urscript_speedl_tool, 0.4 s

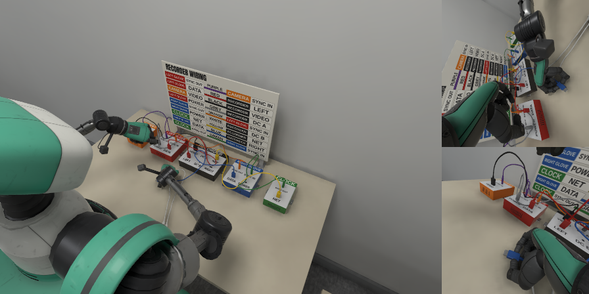R -277 919 711, -36 93 5, 14 0 99, 6, tips 18 30 107, 18 59 109, 6 43 74, -10 40 66, -21 39 60. L -316 739 772, 4 88 47, -99 -1 10, 15, tips 17 -26 106, 17 -68 107, 7 -44 74, -10 -40 66, -21 -39 60. Base. Camera 917, -1 70 71, 100 1 0

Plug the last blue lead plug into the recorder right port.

speedl(in_tool([0.023, 0.000, -0.055, 0.00, 0.00, 0.00]), a=5) # right
rq_move(248) # right
set_thumb([0.000, 0.006, -0.001]) # right
set_index([0.003, -0.009, -0.001]) # right
set_middle([0.000, 0.000, -0.012]) # right
set_ring([0.000, 0.000, -0.010]) # right
set_little([0.002, 0.000, -0.008]) # right
speedl(in_tool([0.000, 0.000, 0.000, 0.00, 0.00, 0.00]), a=5) # left
rq_move(215) # left
set_thumb([0.000, 0.000, 0.000]) # left
set_index([0.000, 0.000, 0.000]) # left
set_middle([0.000, 0.000, 0.000]) # left
set_ring([0.000, 0.000, 0.000]) # left
set_little([0.000, 0.000, 0.000]) # left
set_base([0.000, 0.000, 0.000])
